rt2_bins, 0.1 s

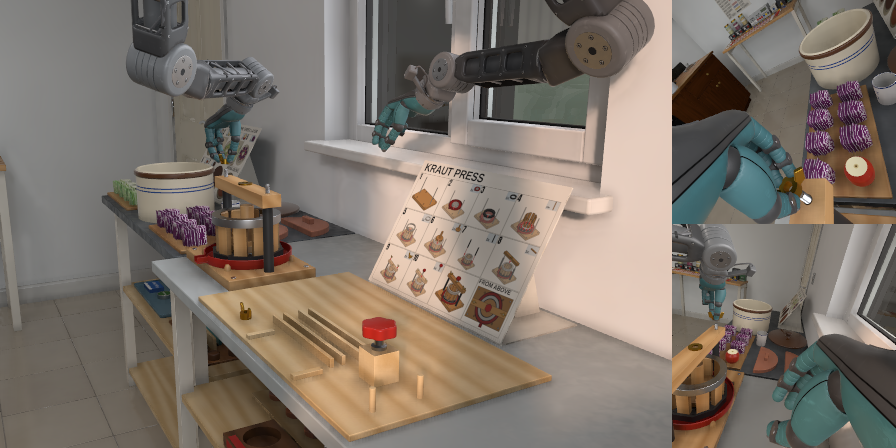R 399 -67 312, -3 45 -89, 87 45 20, 20, tips 15 29 124, 23 64 125, 6 64 126, -10 40 66. L 546 343 253, 0 1 -100, -35 -94 -1, 14, tips 15 -33 125, 24 -62 126, 6 -61 125, -10 -43 56. Base. Camera -1045 -234 466, 96 18 -22, 18 -98 0

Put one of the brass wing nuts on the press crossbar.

0 128 128 128 128 128 128 202 128 128 128 128 128 128 128 128 128 128 128 128 128 128 128 128 128 128 255 128 128 128 128 128 128 128 128 128 128 128 128 128 128 128
